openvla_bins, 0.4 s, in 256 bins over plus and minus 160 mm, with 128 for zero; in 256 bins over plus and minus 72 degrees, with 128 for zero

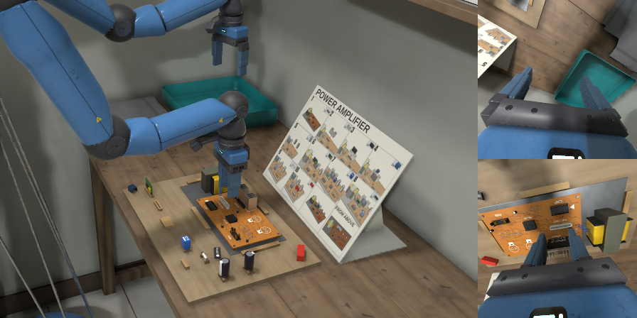R -26 72 1470, -5 87 49, -45 -46 77, 43. L -27 -268 1675, -4 87 49, -68 -39 62, 94. Base. Camera 870, 4 -87 -49

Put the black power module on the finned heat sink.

139 132 130 128 128 128 88 128 128 128 128 128 128 255 128 128 128
